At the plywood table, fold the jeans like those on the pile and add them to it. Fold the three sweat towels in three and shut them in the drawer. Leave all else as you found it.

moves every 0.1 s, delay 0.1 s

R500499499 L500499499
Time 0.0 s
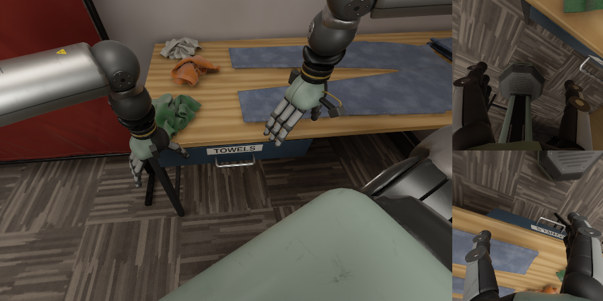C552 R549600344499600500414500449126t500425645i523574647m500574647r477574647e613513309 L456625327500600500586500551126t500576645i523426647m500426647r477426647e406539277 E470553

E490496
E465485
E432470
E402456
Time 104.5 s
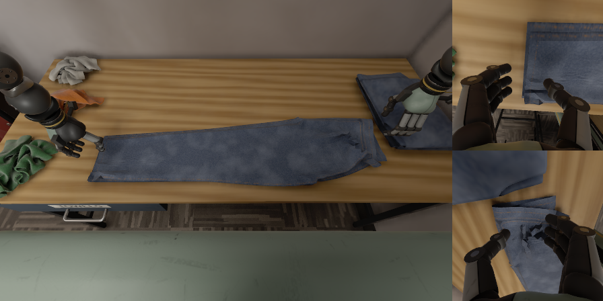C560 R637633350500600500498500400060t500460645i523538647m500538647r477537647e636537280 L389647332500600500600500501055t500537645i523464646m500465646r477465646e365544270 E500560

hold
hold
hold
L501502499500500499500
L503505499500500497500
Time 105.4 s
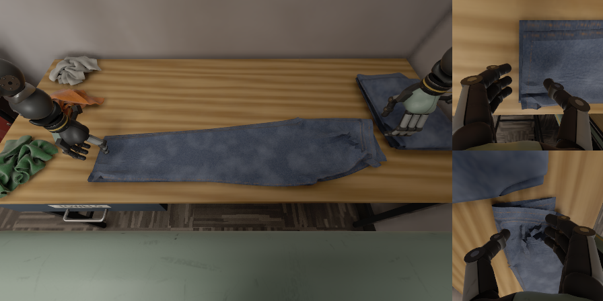C560 R638633350500600500500500400060t500460645i523538647m500538647r477537647e637538279 L391652332507600500600493500055t500537645i523464646m500465646r477465646e364546269 E500560

L504511499
L503511498
L502507499
L501504499
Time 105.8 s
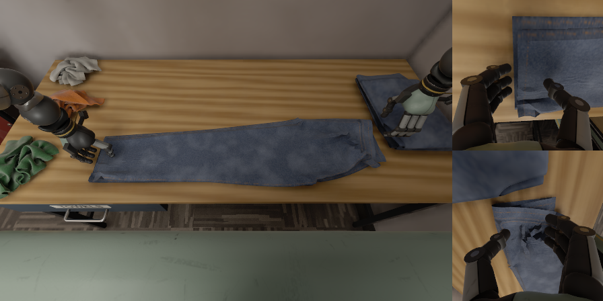C560 R638635350500600500500500400060t500460645i523538647m500538647r477537647e637538279 L393658332510600500600490500055t500537645i523464646m500465646r477465646e365549271 E500560

L501502499
hold
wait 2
L500500499
L500501499
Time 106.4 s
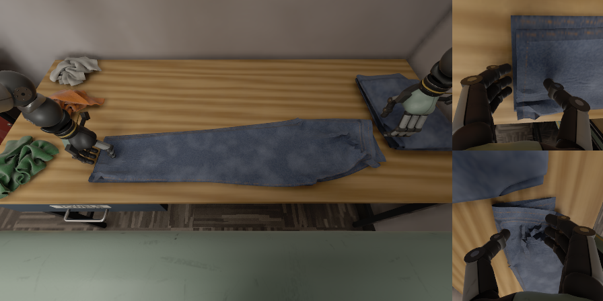C560 R638635350500600500500500400060t500460645i523538647m500538647r477537647e637538279 L393659332510600500600490500055t500537645i523464646m500465646r477465646e365550271 E500560

L500502499
L500503499
L500503499
L500502499
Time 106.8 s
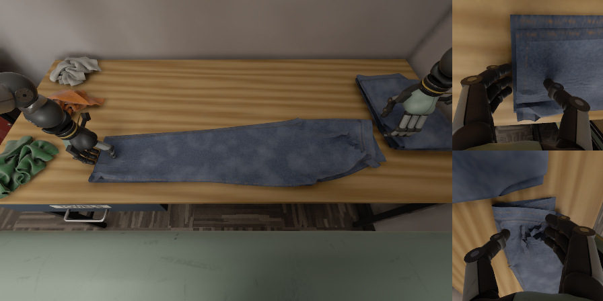C560 R638635350500600500500500400060t500460645i523538647m500538647r477537647e637538279 L393660332510600500600490500055t500537645i523464646m500465646r477465646e365550272 E500560

L500502499
L500503499
L500502499500500499500
Lr500499501
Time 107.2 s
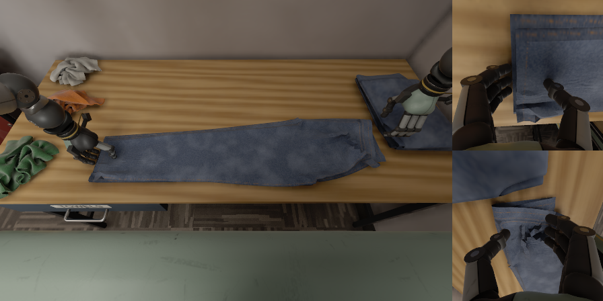C560 R638635350500600500500500400060t500460645i523538647m500538647r477537647e636538280 L393661332509600500600491500055t500537645i523464646m500465646r477465646e365550272 E500560

L500503499m500499501
hold
L500502499
Li500500501
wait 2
L500503499t500497500i500503500m500503500r500503500
L502503499t500495500i500505500m500505500r500505500
L503502499
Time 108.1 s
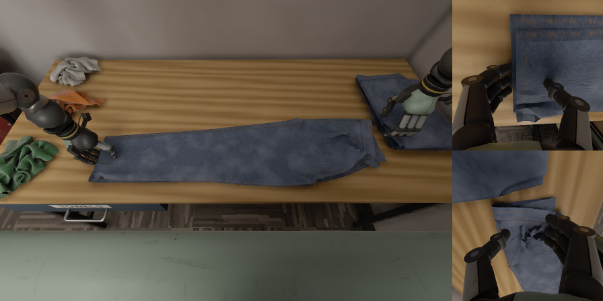C560 R638635350500600500500500400060t500460645i523538647m500538647r477537647e636538280 L393660332509600500600491500054t500537645i523464647m500465647r477465647e365550272 E500560

L504502499t500495500i500505500m500505500r500505500
L504502498t500495500i500505500m500505500r500505500
L504502498t500495500i500505500m500505500r500505500
L503502498t500495500i500505500m500505500r500505500
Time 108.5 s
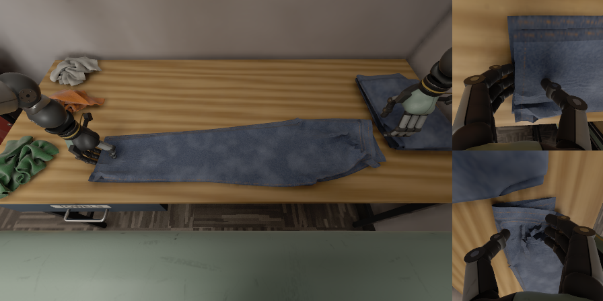C560 R638635350500600500500500400060t500460645i523538647m500538647r477537647e636538280 L394661332509600500600491500045t500532645i523469647m500469647r477468647e365550272 E500560

L503502498t500495500i500505500m500505500r500505500
L504502498t500495500i500505500m500505500r500505500
L504502498t500495500i500505500m500505500r500505500
L504502498t500495500i500505500m500505500r500505500
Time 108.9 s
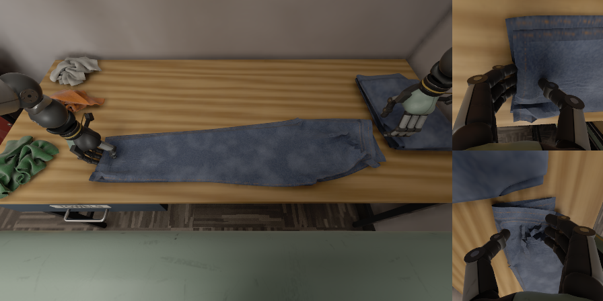C560 R638635350500600500500500400060t500460645i523538647m500538647r477537647e637538280 L395661332509600500600491500036t500527645i523473647m500474647r477472647e365550273 E500560

L504502498t500495500i500505500m500505500r500505500
L503502498t500495500i500506500m500505500r500505500
L503502498t500495500i500506500m500505500r500505500
L503502498t500495500i500506500m500505500r500505500
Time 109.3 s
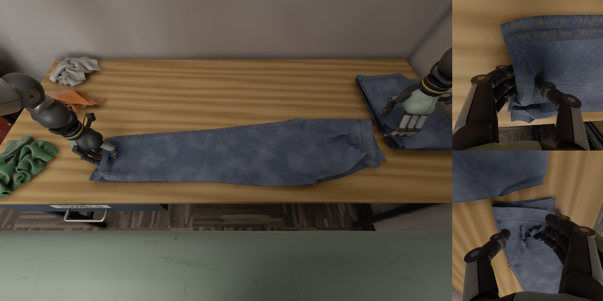C560 R638635350500600500500500400060t500460645i523538647m500538647r477537647e636538280 L397661332510600500600490500026t500522645i523478647m500478647r477477647e366550273 E500560

L503502498t500495500i500506500m500505500r500505500
L503502498t500495500i500506500m500505500r500505500
L503503498t500495500i500506500m500506500r500505500
L503503498t500495500i500506500m500506500r500505500
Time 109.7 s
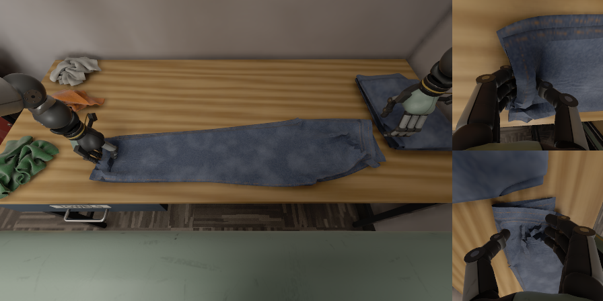C560 R638635350500600500500500400060t500460645i523538647m500538647r477537647e636538280 L398661332510599500599490500016t500517645i523485647m500483647r477482647e366550273 E500560

L503502498t500495500i500506500m500506500r500505500
Lt500498500i500506499m500507499r500505500
L501503498t500501500i500507499m500508499r500506500
Li500507499m500508499r500506500
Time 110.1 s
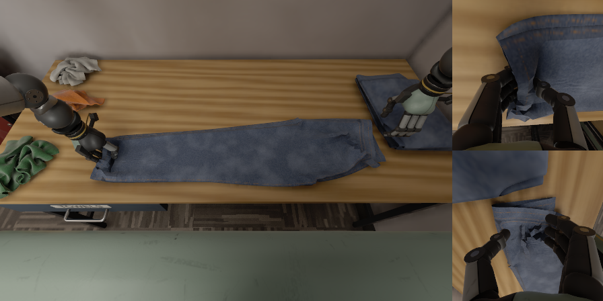C560 R638635350500600500500500400060t500460645i523538647m500538647r477537647e636538280 L399661332510599500599490500009t500513645i523490647m500486648r477487647e366551274 E500560

Lm500508499r500506500
Li500506500m500508499r500506500
Li500506499m500508498r500507499
Li500505499m500509498r500507499
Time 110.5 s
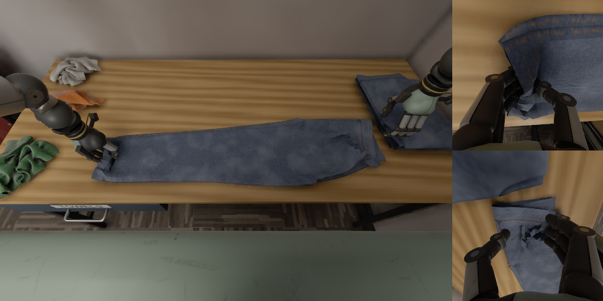C560 R638635350500600500500500400060t500460645i523538647m500538647r477537647e636538280 L399661332510599500599490500007t500515645i523495647m500491648r477492648e366551274 E500560

Li500502499m500504498r500503499
Lt500487495i500508496m500510496r500507496
Lt500475488i500514493m500516492r500513493
Lt500467481i500519490m500521489r500518490
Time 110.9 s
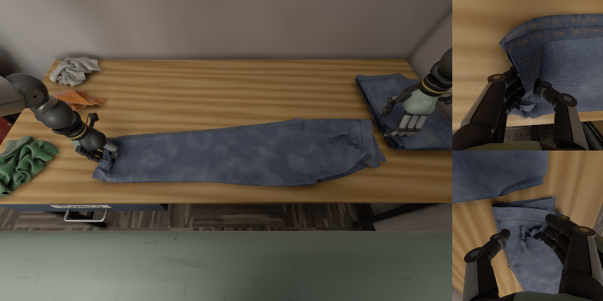C560 R638635350500600500500500400060t500460645i523538647m500538647r477537647e636538280 L399661332510599500599490500005t500515645i523497647m500492648r477496647e366551274 E500560

Lt500469481i500516491r500515492
hold
Lm500523489
L499500499t500471482i500510494
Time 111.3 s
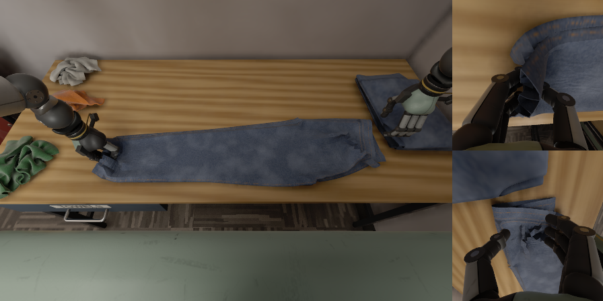C560 R638635350500600500500500400060t500460645i523538647m500538647r477537647e636538280 L399661332510599500599490500003t500512643i523506643m500491648r477505642e366551274 E500560

L498497499500500498500
L498493499500500496500r500508496
L497488498500500495500
L494486498500500495500
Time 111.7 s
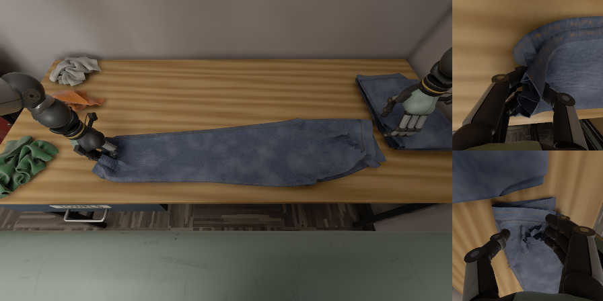C560 R638635350500600500500500400060t500460645i523538647m500538647r477537647e637538279 L399659332513599500599487500003t500511643i523506643m500491648r477506642e365550272 E500560

L490488499500500495500
L487491499500499495500
L485493499500499495500
L483495499500500496500
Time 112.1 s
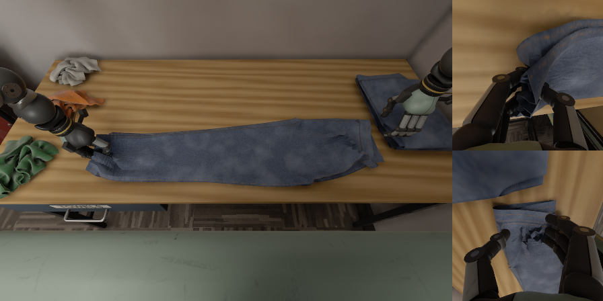C560 R638635350500600500500500400060t500460645i523538647m500538647r477537647e636538279 L396654332521598500598479500003t500511643i523507642m500490648r477507642e363550268 E500560

L483496499500500496500
L484496499500500496500
L484497499500500496500
L484497500500500497500
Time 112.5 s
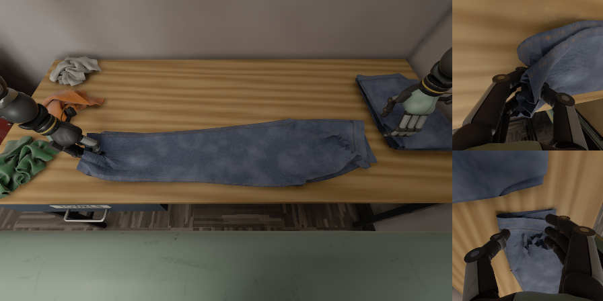C560 R638635350500600500500500400060t500460645i523538647m500538647r477537647e637538279 L389653331527596500596473500003t500511643i523508642m500490648r477507642e362550265 E500560

L484497500500500497500
L485497499500500497500
L487498498500500497500
L490498499500500498500
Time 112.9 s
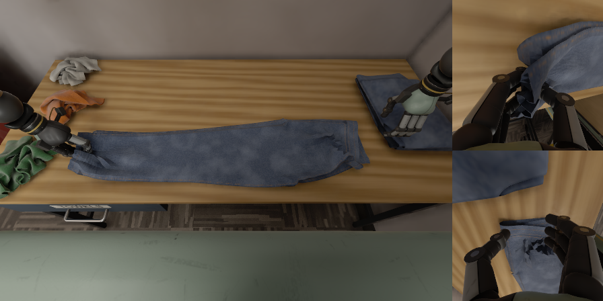C560 R638635350500600500500500400060t500460645i523538647m500538647r477537647e637538279 L383652332532595500595468500002t500511643i523508642m500490648r477507642e362550264 E500560

L492498499500500499500
L495499499500500499500
hold
hold
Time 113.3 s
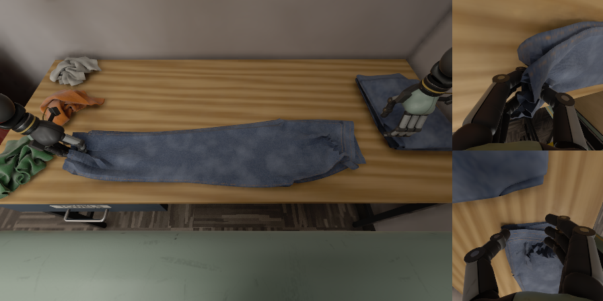C560 R638635350500600500500500400060t500460645i523538647m500538647r477537647e637538279 L379652332534594500594466500002t500510643i523508642m500490648r477507642e362551264 E500560

hold
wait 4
L504494499
L509488499500500501500
L514482499500500502500
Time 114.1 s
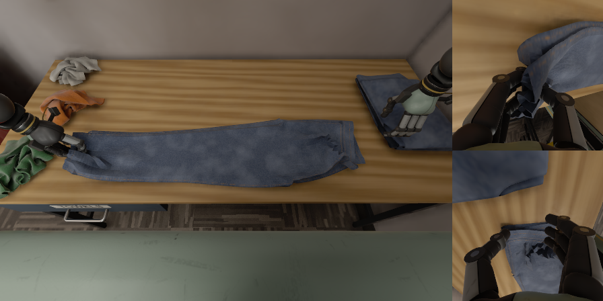C560 R638635350500600500500500400060t500460645i523538647m500538647r477537647e637538279 L380651331534594500594466500002t500510643i523508642m500490649r477507642e362550264 E500560

L519477499500500503500m500525488
L521476499500501503500t500474484
L521476499500501503500
L522477499500500502500i500508495
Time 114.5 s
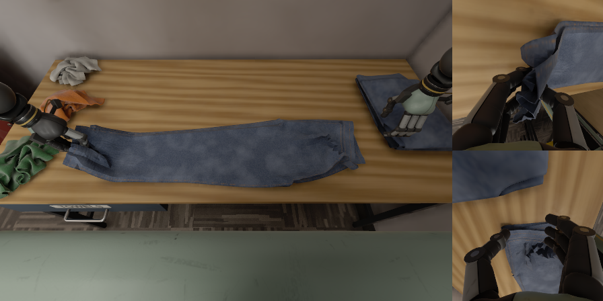C560 R638634350500600500500500400060t500460645i523538647m500538647r477537647e637538280 L387642332530595500595470500001t500508642i523508642m500489649r477507642e361548262 E500560

L523478499500500502500
L524481499499500502500
L526482499500500502500r500506496
L526484498500500503500m500527487
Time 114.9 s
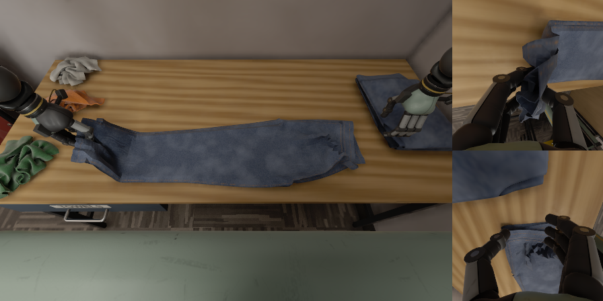C560 R638634350500600500500500400060t500460645i523538647m500538647r477537647e637538280 L398633332526596500596474500001t500507642i523508642m500489649r477508642e362546262 E500560

L527486499501500503500
L529487499501500503500e506490513
L528488499501500503500e507487514
L529489499501500503500e508489516
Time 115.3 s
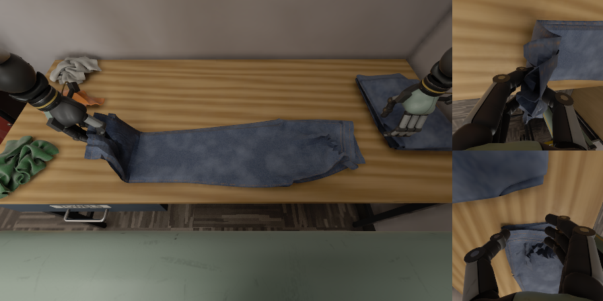C560 R638634350500600500500500400060t500460645i523538647m500538647r477537647e637538279 L410627332521598501598479500001t500507642i523508642m500489649r477508641e363543266 E500560

L530490498501500503500e509491518
L530491498501500503500e511491520
L530492498501500503500
L530493499501500503500e515486523
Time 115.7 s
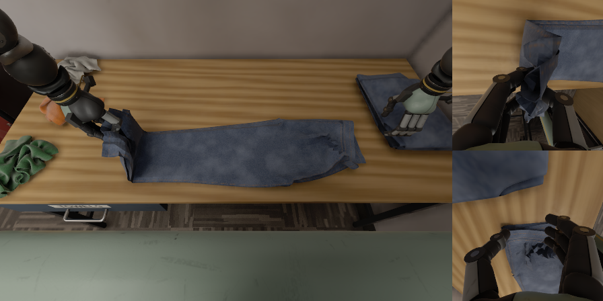C560 R638634350500600500500500400060t500460645i523538647m500538647r477537647e637538279 L422622332516599502599484500001t500507642i523508642m500488649r477508641e367538273 E500560

L530494499501500503500e518482524
L530495499501500503500
L530496498501500503500
L530497498502500503500
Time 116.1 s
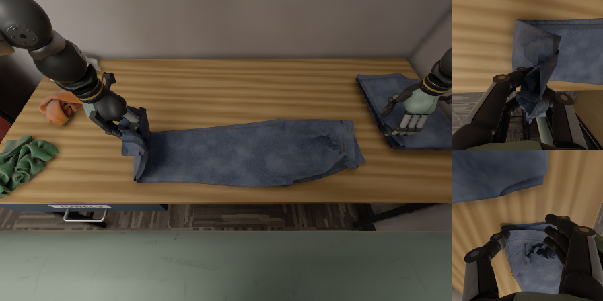C560 R638634350500600500500500400060t500460645i523538647m500538647r477537647e636538279 L435620332510599504599490500001t500507642i523508642m500488649r477509641e373532283 E500560

L530499498501500503500
L530500499501500503500e530483526
L530500499501500504500e533479525
L530501498501500504500e535487525
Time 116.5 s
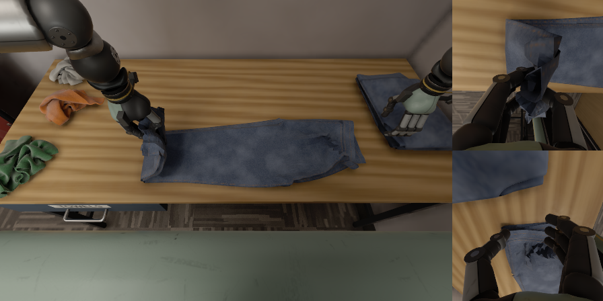C560 R638634350500600500500500400060t500460645i523538647m500538647r477537647e637538279 L449620331505600505600495500001t500507642i523508642m500488649r477509641e384526294 E500560

L530503498501500504500e535494525
L529505499501500504500
L529506499501500504500
L529507498501500504500e544489519
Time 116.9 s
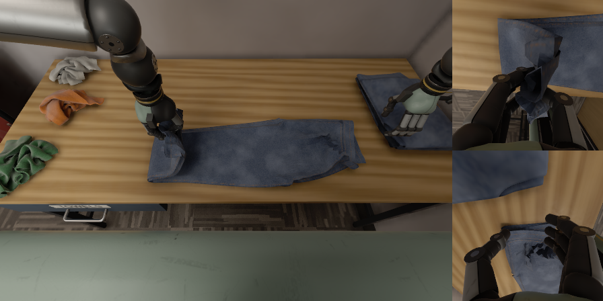C560 R637634350500600500500500400060t500460645i523538647m500538647r477537647e636538279 L462621331498600507600502500001t500507642i523508642m500488650r477509641e400522305 E500560

L529508498501500504500e548489517
L528508498501500505500e545497516
L527510498501500504500e543505515
L527510499502500504500
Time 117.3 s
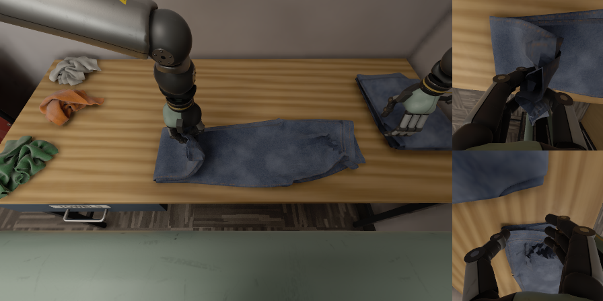C560 R637634350500600500500500400060t500460645i523538647m500538647r477537647e636538279 L475625331490599508599510500001t500507642i523508642m500488650r477509641e419519313 E500560

L527511499502500504500
L527512498501500505500e550499505
L527512498501500505500e553498502
L528511499501500504500
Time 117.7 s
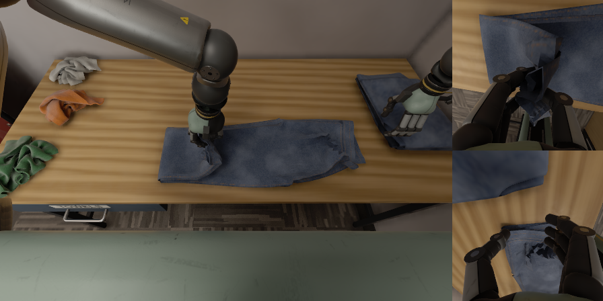C560 R637634350500600500500500400060t500460645i523538647m500538647r477537647e636538279 L488631331482598509598518500001t500506642i523509642m500488650r477509641e439520317 E500560

L527513499500500503500
L525514499500500503500
L525515498501500503500
L525515498501500503500
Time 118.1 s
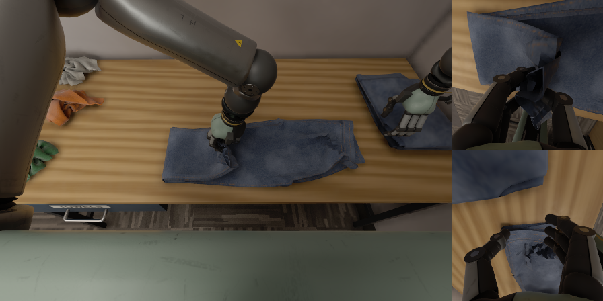C560 R637634350500600500500500400060t500460645i523538647m500538647r477537647e636538279 L499637331476597509597524501001t500506642i523509642m500488650r477509641e457525318 E500560

L524516498501500503500
L524517499500500504500
L523516499500500503500
L521515498501500503500
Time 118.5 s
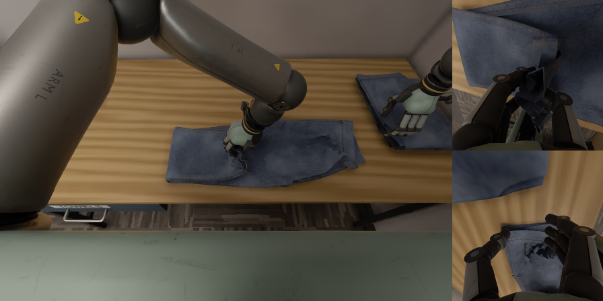C560 R637634350500600500500500400060t500460645i523538647m500538647r477537647e636538279 L510645331470595510595530501001t500506642i523509642m500488650r477509641e473533316 E500560

L517513499501500502500
L514509499501500501500e518520494
L508506499500500501500e509522498
L503502499e503516500
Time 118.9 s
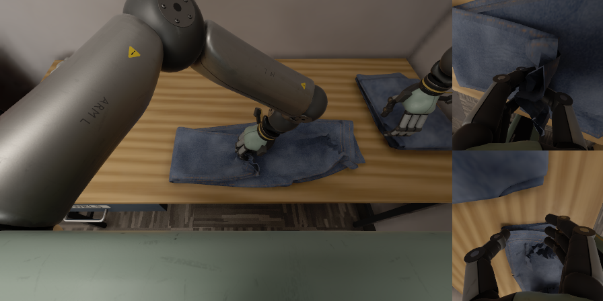C560 R637634350500600500500500400060t500460645i523538647m500538647r477537647e636538279 L519651331467594510594534501001t500506641i523509642m500488650r477509641e483540312 E500560

L500500499e503508499
Le502502499
hold
hold
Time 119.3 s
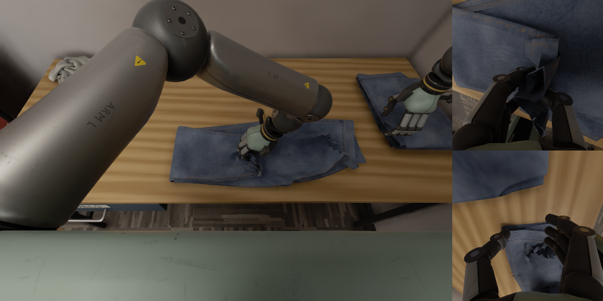C560 R637633350500600500500500400060t500460645i523538647m500538647r477537647e636538279 L520651331466593509594534501001t500506641i523509642m500488650r477509641e484543312 E500560

hold
L500500499t500479487i500505497m500525488r500503499
L501501499500500498500t500497497i500488503m500508494r500486504
L502503499499500497500t500523503i500469505m500484497r500468506
L502503499499500496500t500535504i500456505m500474497r500455505
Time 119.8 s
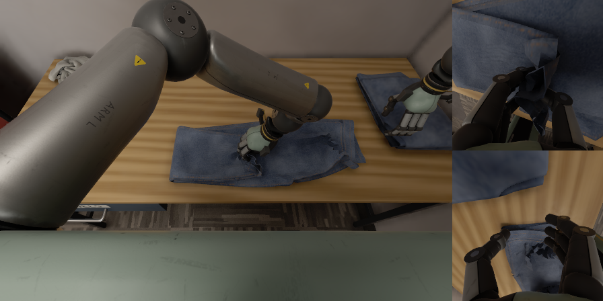C560 R637633350500600500500500400060t500460645i523538647m500538647r477537647e636538279 L520651331467594510594533501001t500506641i523507642m500487650r477507642e484543313 E500560

L502502499499500496500t500540503i500460502m500473498r500461503
L502500499499500496500t500527501i500475500r500475500
L502500498499500496500t500512499i500488499m500492499r500489499
L501500498500500495500t500502500m500498500
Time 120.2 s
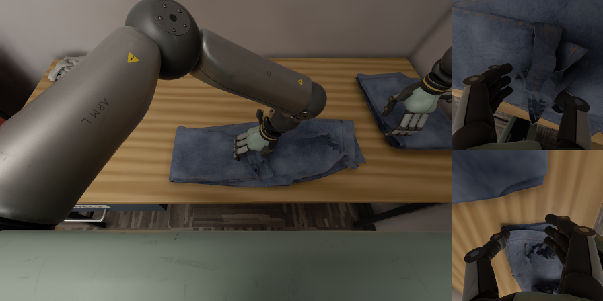C560 R637633350500600500500500400060t500460645i523538647m500538647r477537647e636538279 L522652331472596508596528501062t500541645i523463647m500461647r477463647e481544314 E500560

L501499499500500495500r500499500
L501499499499500496500
L502499499499500496500
L502499499500500496500
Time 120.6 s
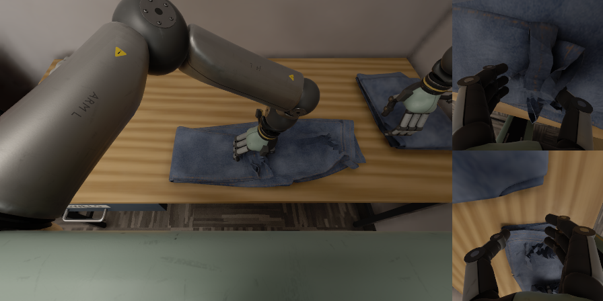C560 R637633350500600500500500400060t500460645i523538647m500538647r477537647e636538279 L523653331478597507598522501066t500543645i523459647m500459647r477459647e477543316 E500560

L502499499500500496500
L502499499499500495500
L502499499499500495500
L502499499500501496500
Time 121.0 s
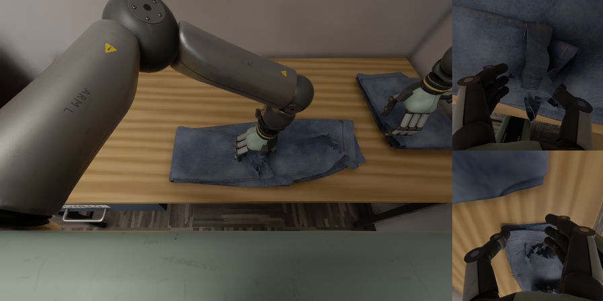C560 R637633350500600500500500400060t500460645i523538647m500538647r477537647e636538279 L524653331485599506599515501066t500543645i523459647m500459647r477459647e473543317 E500560

L502499499500501496500
L502499499499500496500
L502499499499500496500
L501499499500500497500
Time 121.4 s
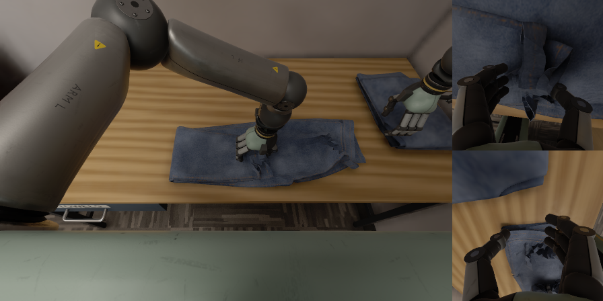C560 R637633350500600500500500400060t500460645i523538647m500538647r477537647e636538279 L526652331491599506600509500066t500543645i523459647m500459647r477459647e469543319 E500560

L500500499500500498500
L500500499500500498500
L500499499
hold
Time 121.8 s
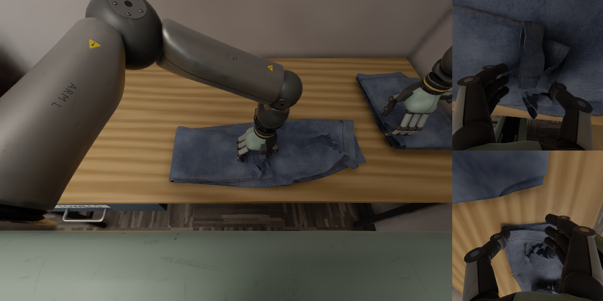C560 R637633350500600500500500400060t500460645i523538647m500538647r477537647e636538279 L527653331494600505600506500066t500543645i523459647m500459647r477459647e467544319 E500560

hold
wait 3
L498499499
hold
hold
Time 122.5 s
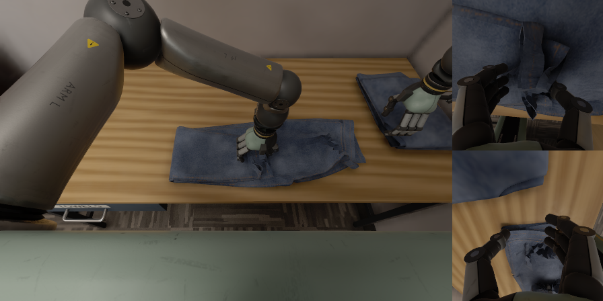C560 R637633350500600500500500400060t500460645i523538647m500538647r477537647e636538279 L527653331495600505600505500066t500543645i523459647m500459647r477459647e467544319 E500560

hold
L504499499500500497500
L510498499500500493500
L515496499500500489500
L517492499500500487500
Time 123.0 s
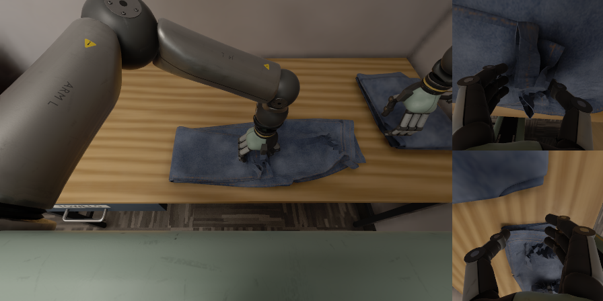C560 R637633350500600500500500400060t500460645i523538647m500538647r477537647e636538279 L529652331500600505600500499066t500543645i523459647m500459647r477459647e465544320 E500560

L515483498501500489500
L510475498502500493500
L501471497503500497500
L493471496503500499500
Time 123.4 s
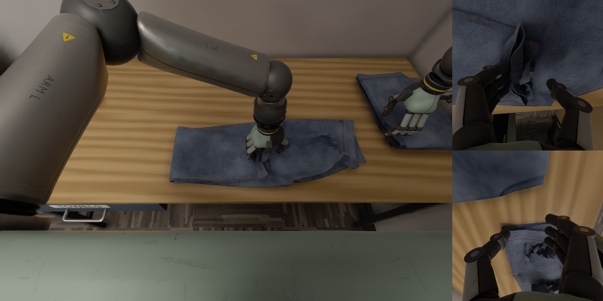C560 R637633350500600500500500400060t500460645i523538647m500538647r477537647e636538279 L536646330515599507599485499066t500543645i523459647m500459647r477459647e459542321 E500560

L483475497502499500500
L474481497502499501500
L470488497501500501500
L468492496
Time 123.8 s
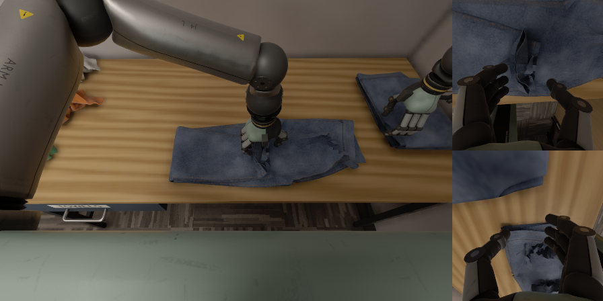C560 R637633350500600500500500400060t500460645i523538647m500538647r477537647e636538279 L529635329515598511599485500066t500543645i523459647m500459647r477459647e451535321 E500560

L467494496500500501500
L468495497501500501500
L468495497501500501500
L467494496
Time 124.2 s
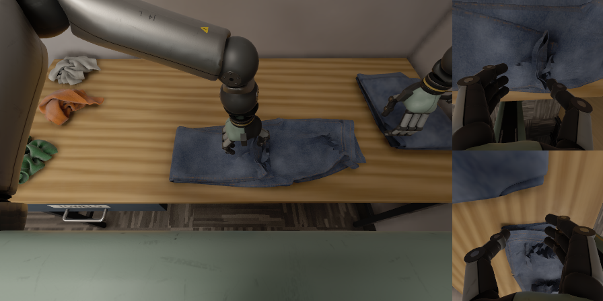C560 R637633350500600500500500400060t500460645i523538647m500538647r477537647e636538279 L516632328514598512599486499066t500543645i523459647m500459647r477459647e438532320 E500560

L467494496500500501500
L467495497501500501500
L468495497501500501500
L468494497e474492491
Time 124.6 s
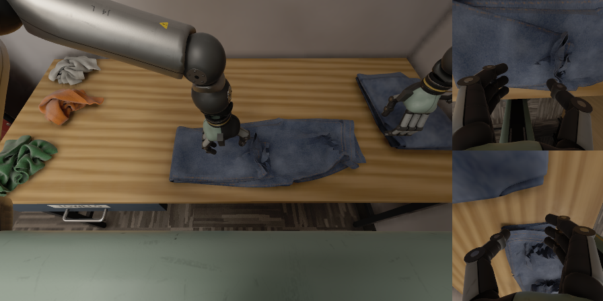C560 R637633350500600500500500400060t500460645i523538647m500538647r477537647e636538279 L502630327513598513599487499066t500543645i523459647m500459647r477459647e425530318 E500560

L467494496501500501500e473493490
L467494496e472496489
L468495497500500501500
L467496498500500501500
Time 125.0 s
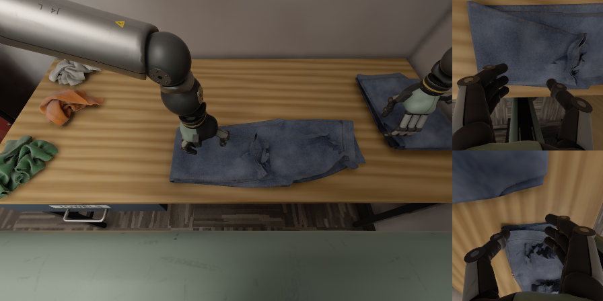C560 R637634350500600500500500400060t500460645i523538647m500538647r477537647e636538279 L488629326512598514599488499066t500543645i523459647m500459647r477459647e412528313 E500560

L467497498
L467498499500500501500
L467499500
L468501501
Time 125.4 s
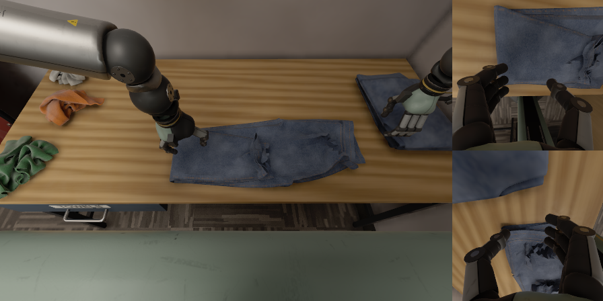C560 R637634350500600500500500400060t500460645i523538647m500538647r477537647e636538279 L473628326511598514599489499066t500543645i523459647m500459647r477459647e399528306 E500560

L468503503499500500500
L467504504
L467504504499500500500e478503480
L468503504499500500500e482502481
